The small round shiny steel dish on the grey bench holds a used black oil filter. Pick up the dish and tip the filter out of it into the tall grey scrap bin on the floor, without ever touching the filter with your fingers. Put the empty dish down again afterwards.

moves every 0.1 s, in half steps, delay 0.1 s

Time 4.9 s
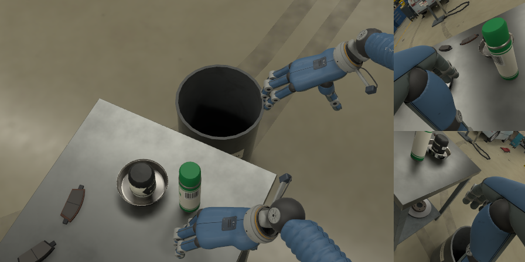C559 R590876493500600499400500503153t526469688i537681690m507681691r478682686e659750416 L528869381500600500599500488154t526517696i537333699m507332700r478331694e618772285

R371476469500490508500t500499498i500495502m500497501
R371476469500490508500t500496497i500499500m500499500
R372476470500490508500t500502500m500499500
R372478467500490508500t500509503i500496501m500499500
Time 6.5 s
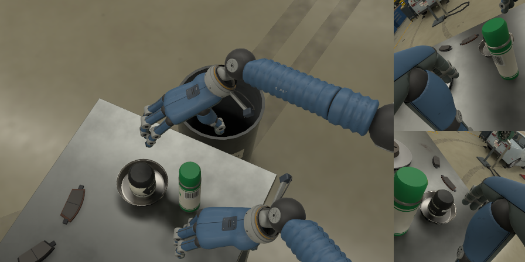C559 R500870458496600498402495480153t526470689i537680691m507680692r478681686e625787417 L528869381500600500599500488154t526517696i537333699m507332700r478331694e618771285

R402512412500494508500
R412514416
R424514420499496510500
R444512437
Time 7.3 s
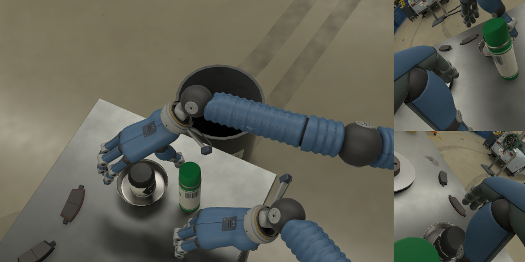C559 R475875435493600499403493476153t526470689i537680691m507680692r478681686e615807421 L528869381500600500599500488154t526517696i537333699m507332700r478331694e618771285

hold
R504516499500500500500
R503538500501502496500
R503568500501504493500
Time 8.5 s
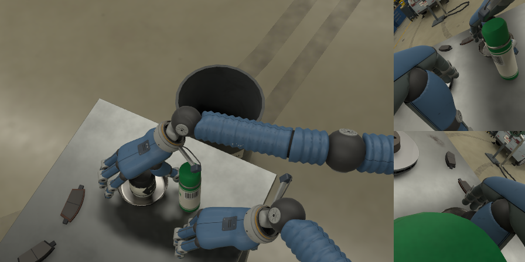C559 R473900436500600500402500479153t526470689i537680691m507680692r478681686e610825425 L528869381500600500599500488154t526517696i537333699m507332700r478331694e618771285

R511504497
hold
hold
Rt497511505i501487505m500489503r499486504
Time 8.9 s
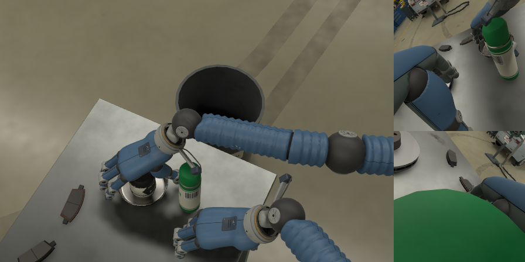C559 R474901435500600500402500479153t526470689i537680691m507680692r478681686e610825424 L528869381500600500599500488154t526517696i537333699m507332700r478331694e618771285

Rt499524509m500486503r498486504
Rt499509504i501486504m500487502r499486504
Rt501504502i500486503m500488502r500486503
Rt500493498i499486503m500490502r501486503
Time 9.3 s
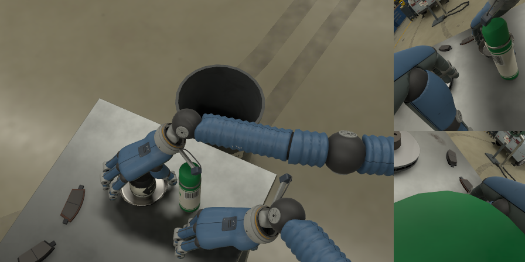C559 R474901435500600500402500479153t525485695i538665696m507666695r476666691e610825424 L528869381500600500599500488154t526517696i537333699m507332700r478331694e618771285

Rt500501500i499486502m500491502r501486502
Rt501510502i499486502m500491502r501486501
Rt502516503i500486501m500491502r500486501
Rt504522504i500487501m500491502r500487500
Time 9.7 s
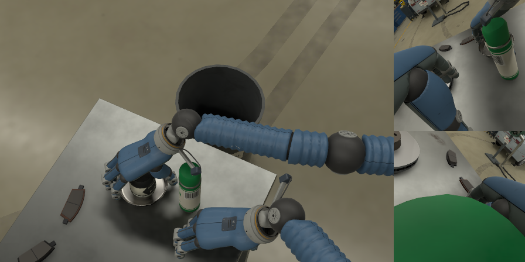C559 R473901435500600500402500479143t525484695i537652698m507654697r478647693e610825425 L528869381500600500599500488154t526517696i537333699m507332700r478331694e618771285

Rt506532504i500487501m500491502r500486500
Rt505534504m500490502
Rt503534503
Rt499532503i499486502r502488500
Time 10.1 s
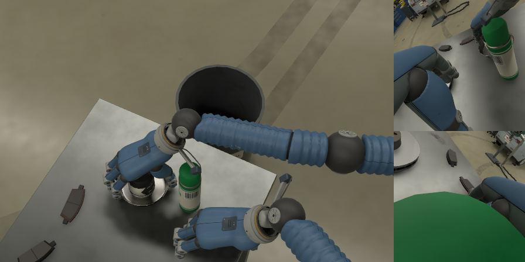C559 R474901436501600500402501479139t533488696i538653697m507653700r476644693e610825425 L528869381500600500599500488154t526517696i537333699m507332700r478331694e618771285

R511492497t496531503
R511478500497500503500
R513458504494500503500
R516434510486500503500
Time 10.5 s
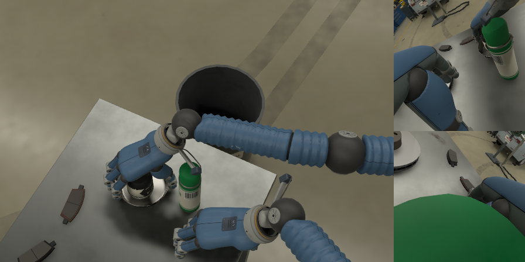C559 R474901435501600500402500478138t535489697i537654698m507653700r476644693e611823424 L528869381500600500599500488154t526517696i537333699m507332700r478331694e618771285

R519418515482500504500
R521420518480500503500
R520436514483502503500
R516460507
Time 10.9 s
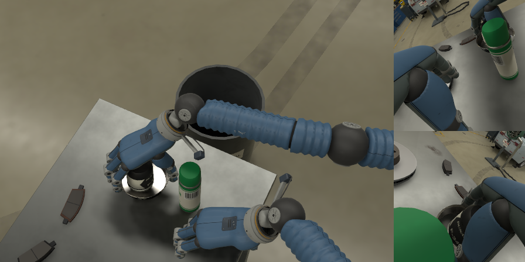C559 R475889438499599489402496479138t535489697i537654698m507653700r476644693e612817430 L528869381500600500599500488154t526517696i537333699m507332700r478331694e618771285

hold
R510490499500500500500
hold
hold
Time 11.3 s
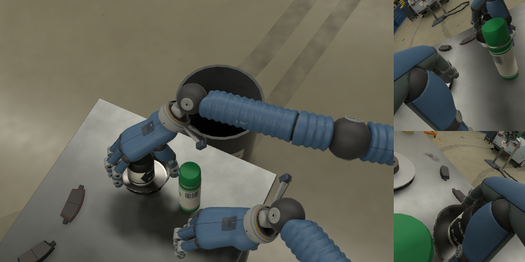C559 R476886438499599486402496479138t534489697i537654698m507653700r476644693e612816430 L528869381500600500599500488154t526517696i537333699m507332700r478331694e618771285

R516490515501504501500
R520490537501508501500
R527488569499514501500e502496530 L503496497
R530488592499518501500e502494538
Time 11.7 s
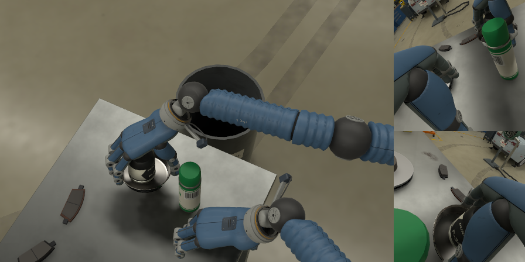C559 R477886443498599486402495482138t534489697i537654698m507653700r476644693e613813430 L528869381500600500599500488154t526517696i537333699m507332700r478331694e618771285

R535488613499522501500e503490545
R535486621500524500500
R538486624500524500500
R538486624500526500500
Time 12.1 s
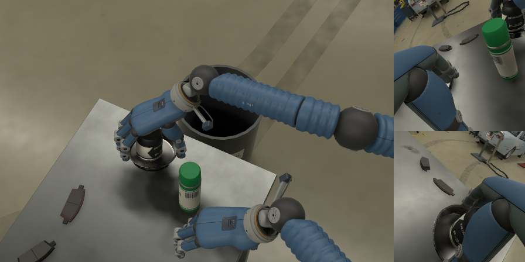C559 R482886463495599485400494496138t534489697i537654698m507653700r476644693e615806435 L528869381500600500599500488154t526517696i537333699m507332700r478331694e618771285

R538490624501526501500
R536492626501526501500
R538502624500524500500
R538510624500524500500
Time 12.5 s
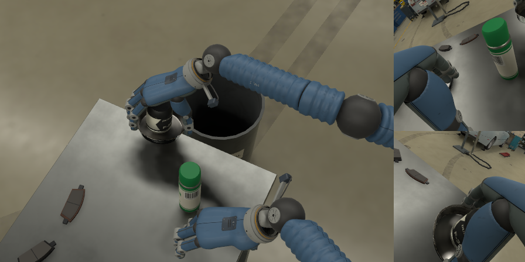C559 R487885486492598485401494512138t534489697i537654698m507653700r476644693e617804441 L528869381500600500599500488154t526517696i537333699m507332700r478331694e618771284

R538522624499526501500e501534565
R536530620500526503500e499536564
R535540616500526503500e499544564
R535546610500526503500
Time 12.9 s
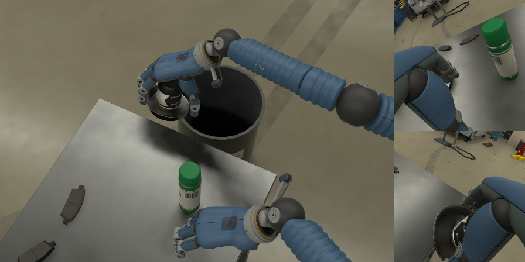C559 R493891509489598484404494527138t534489697i537654698m507653700r476644693e618806451 L528869381500600500599500488154t526517696i537333699m507332700r478331694e618771284

R533556606499524504500
R532564602499524504500
R532574596499524507500
R530580592499524507500
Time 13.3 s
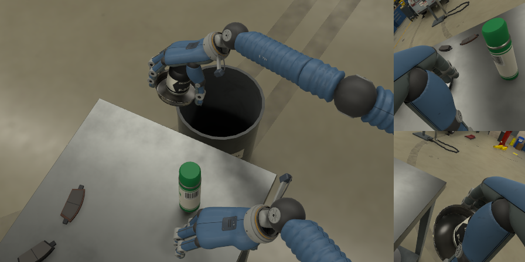C559 R498903528485597483409493542138t534489697i537653698m507653700r476644693e618813461 L528869381500600500599500488154t526517696i537333699m507332700r478331694e618771284

R529586587499522507500
R528586586499522507500
R528588583496522510500
R528588583493524516500
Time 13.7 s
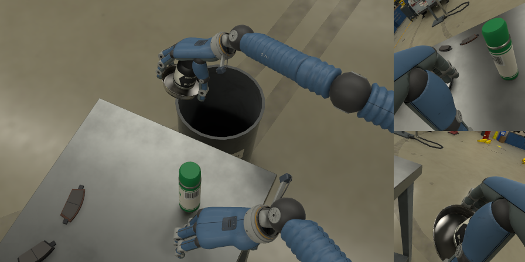C559 R502920545479596483416491554138t534489697i537653698m507653700r476645693e620824471 L528869381500600500599500488154t526517696i537333699m507332700r478331694e618771284

R528584580489526523500
R526578573486526531500
R522562558485524535500
R517546545485520538500
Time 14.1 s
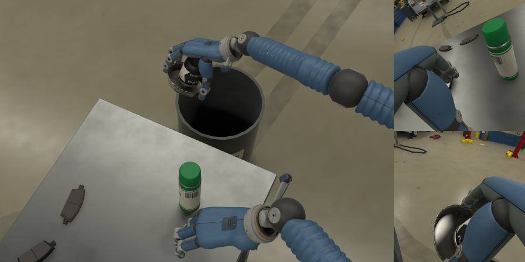C559 R505936559463591479427485566138t534489697i537653698m506653700r476645693e625835484 L528869381500600500599500488154t526517696i537333699m507332700r478331694e618771284

R513530530486518540500
R509522520485516541500
R507518513483516540500
R503514511483514540500
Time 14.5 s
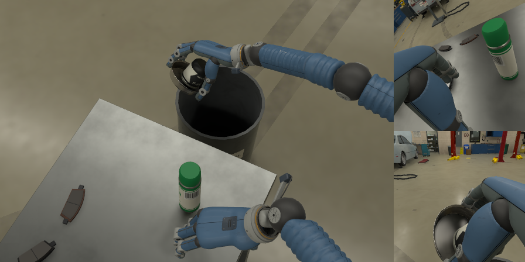C559 R505943566439576477439475575138t534489697i537653698m506653700r476645693e630844493 L528869381500600500599500488154t526517696i537333699m507332700r478331694e618771284

R504514510483514540500
R506516511483512540500
R507514510483512537500
R507514507485510533500
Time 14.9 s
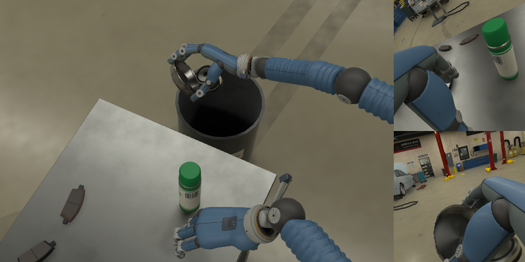C559 R504945569421556476453469583138t534489697i538653698m506653700r476645693e635859497 L528869381500600500599500488154t526517696i537333699m507332700r478331694e618771284

R506510503489508526500
R506506500493506518500
R506498497496504510500
R506494494497502506500
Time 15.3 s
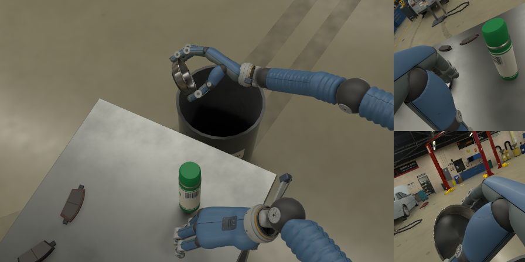C559 R504948571412542476461469587138t534489697i538653698m506653700r476645693e638872497 L528869381500600500599500488154t526517696i537333699m507332700r478331694e618772284

hold
R506492494
hold
hold
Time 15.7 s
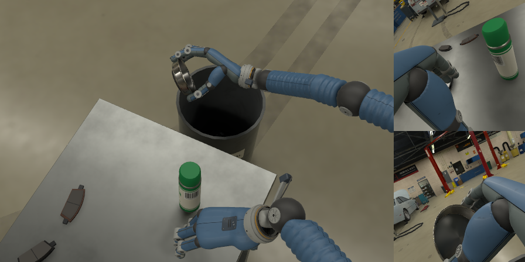C559 R503948571412540476462469587138t534489697i538653698m506653700r476645693e638873497 L528869381500600500599500488154t526517696i537333699m507332700r478331694e618772284

hold
hold
hold
hold
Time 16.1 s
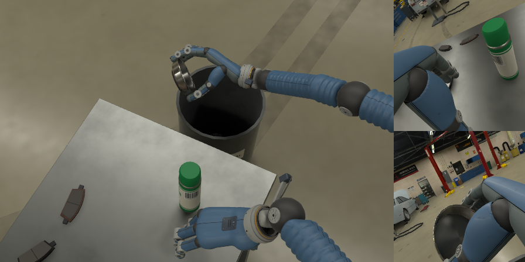C559 R503948571412540476462469587138t534489697i538653698m506653700r476645693e638873497 L528869381500600500599500488154t526517696i537333699m507332700r478331694e618772284

hold
R503476483504496496500
R498458470510490493500
R491432455515484487500
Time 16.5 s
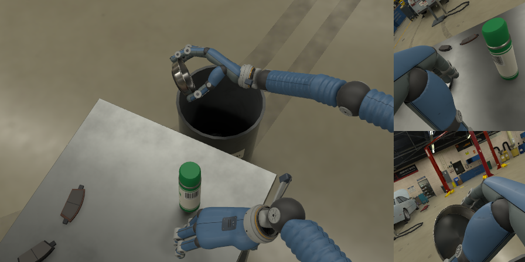C559 R503947570412542476461468587138t534489697i538653698m506653700r476645693e637868497 L528869381500600500599500488154t526517696i537333699m507332700r478331694e618772284

R488416444520478483500
R485400432524472479500
R484392425527468476500e469392472
R484390422527466476500e470400462 Le487514516
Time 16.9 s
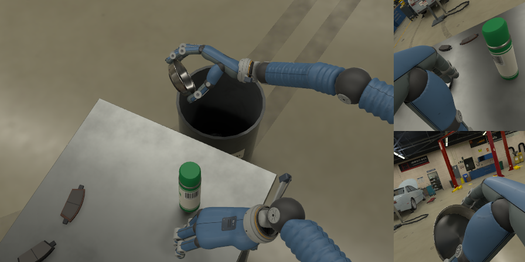C559 R501934560421553471447463576138t534489697i538653698m506653700r476645693e631844494 L528869381500600500599500488154t526517696i537333699m507332700r478331694e618772284

R484390422527468476500
R484390422527468476500
R482390421527468476500
R482392418527468476500
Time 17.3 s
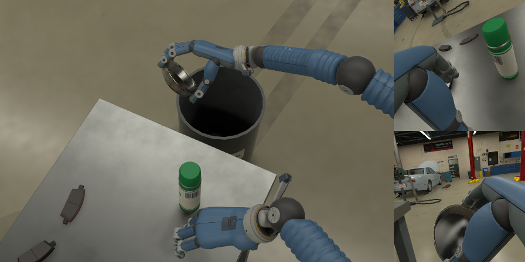C559 R498917546436570467428461558138t534489697i538653698m506653700r476645693e627823485 L528869381500600500599500488154t526517696i537333699m507332700r478331694e618772284

R481396411527468476500
R479400404527468476500
R476404396528468477500
R475414386527470479500
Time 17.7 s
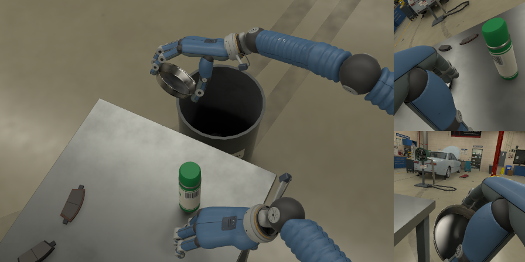C559 R496901531454583469413466537138t534489697i538653698m506653700r476645693e624809472 L528869381500600500599500488154t526517696i537333699m507332700r478331694e618771284

R474422379527470479500
R473434370524472479500
R473444367522472480500
R473456364522474483500
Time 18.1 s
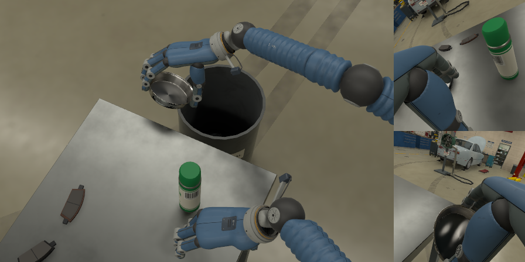C559 R491889510471593476405475516138t534489697i538653698m506653700r476645693e620803456 L528869381500600500599500488154t526517696i537333699m507332700r478331694e618771284

R475466363521476484500
R473476362517480486500
R475484360515482487500
R476490362515482487500
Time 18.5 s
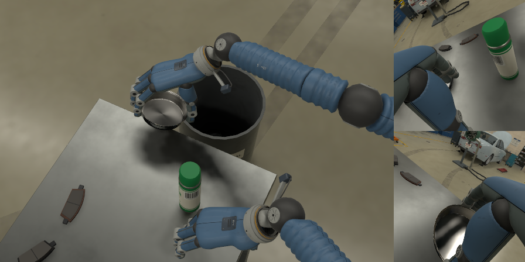C559 R487884486484598485401484499138t534489697i538653698m506653700r476645693e617803440 L528869381500600500599500488154t526517696i537333699m507332700r478331694e618771284

R476492362515480487500
R476494362514480489500
R476498364513482490500
R481514377511484491500
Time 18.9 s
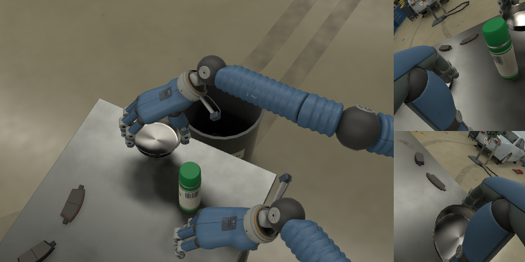C559 R482884462494600494401493487138t534489697i538653698m506653700r476645693e614808427 L528869381500600500599500488154t526517696i537333699m507332700r478331694e618771285

R486534397510488493500
R494552429507490496500
R498560459
R503552486500498500500
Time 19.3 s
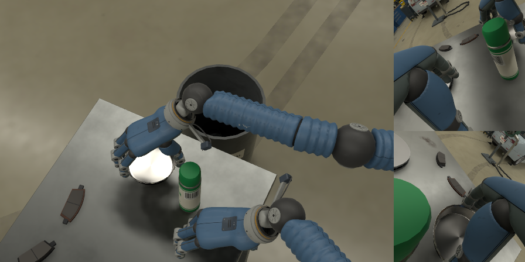C559 R479891445500600500402500479138t534489697i538653698m506653700r476645693e612816422 L528869381500600500599500488154t526517696i537333699m507332700r478331694e618771285

R504542496
R506530500
R507522499
R507510499
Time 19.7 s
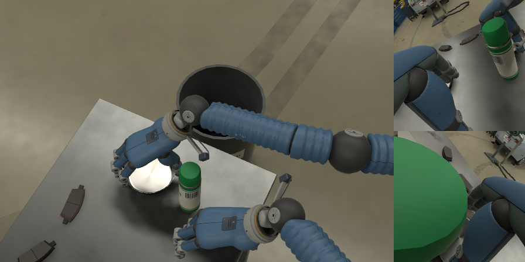C559 R479900444501600500402500479138t534489697i538653698m506653700r476645693e612819422 L528869381500600500599500488154t526517696i537333699m507332700r478331694e618771285

hold
hold
hold
R506498497t497523503i499489502m500493501r502491500
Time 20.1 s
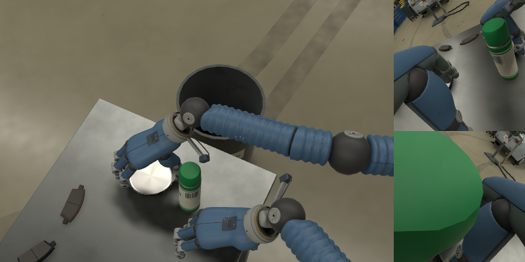C559 R479901444500600500402500479138t534489697i538653698m506653700r476645693e611819421 L528869381500600500599500488154t526517696i537333699m507332700r478331694e618771285

Rt499507501i500496500m500497500r501497500
Rt500499500i500501500m500501500r500501500
R506496500t500498500i500501500m500502500r500502500
R506494500t499496500i500502500m500503500r500503500
R506492500t499496500i500503500m500504500r500504500
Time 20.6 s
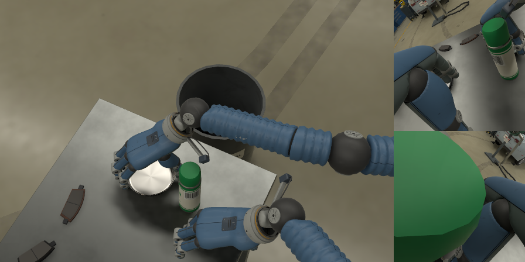C559 R479901444500600500402500479144t534486696i538656697m506656700r476647693e611819422 L528869381500600500599500488154t526517696i537333699m507332700r478331694e618771285

R507476499t496494500i499509502m500512500r501517500
R507458499t495488495i498516498m501519495r502526497
R507432496t495485492i499521492m501521491r502523495
R510414499t496490494i499505496m501513493r501517493
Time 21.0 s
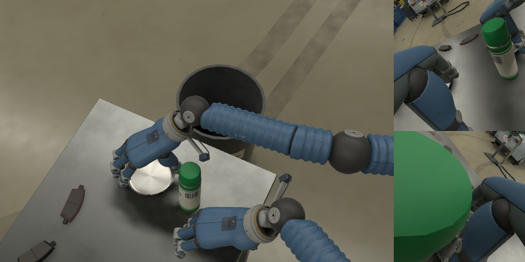C559 R479897445500600500402500479153t530475693i537669698m507671698r477669692e612817421 L528869381500600500599500488154t526517696i537333699m507332700r478331694e618771285

R518400507i500511493r500509495
R530394518m500501499
R543402528i501505496
R547414532t500500498
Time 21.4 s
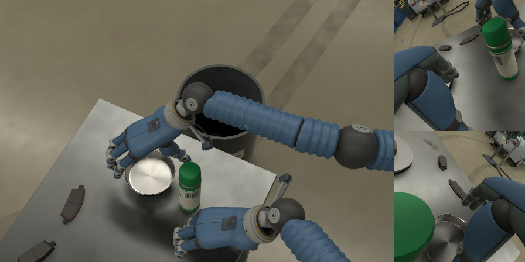C559 R482880447499600500402499479153t527469690i537680691m507680692r478681686e615807420 L528869381500600500599500488154t526517696i537333699m507332700r478331694e618771285

R543434528t500501499e510472524
R533450521
R521470513
hold
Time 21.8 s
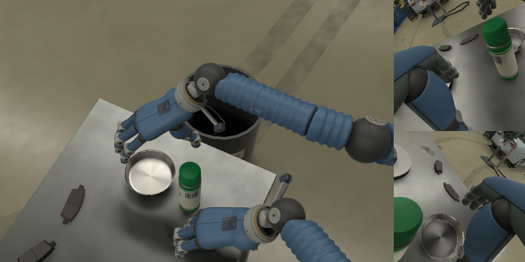C559 R488869452499600500402499479153t527470688i537680690m507680692r478681686e618798420 L528869381500600500599500488154t526517696i537333699m507332700r478331694e618772285

hold
R504498496
hold
hold
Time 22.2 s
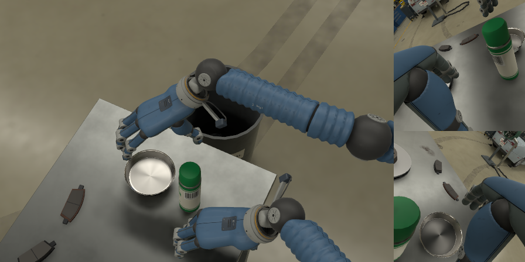C559 R488869452500600500402500479153t527470688i537680690m507680692r478681686e618799421 L528869381500600500599500488154t526517696i537333699m507332700r478331694e618772285

hold
R507494496
R508492494
hold
hold
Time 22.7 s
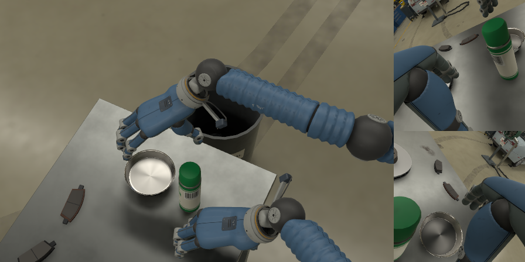C559 R489868452500600500402500479153t527470688i537680690m507680692r478681686e619798420 L528869381500600500599500488154t526517696i537333699m507332700r478331694e618772285

hold
hold
hold
hold
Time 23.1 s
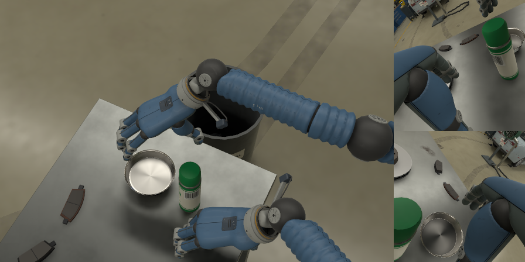C559 R489868452500600500402500479153t527470688i537680690m507680692r478681686e619798420 L528869381500600500599500488154t526517696i537333699m507332700r478331694e618772285

hold
hold
hold
hold
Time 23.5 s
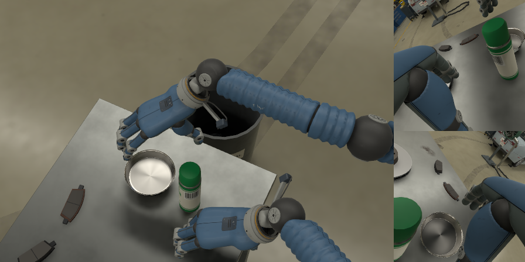C559 R489868452500600500402500479153t527470688i537680690m507680692r478681686e619798420 L528869381500600500599500488154t526517696i537333699m507332700r478331694e618772285

done
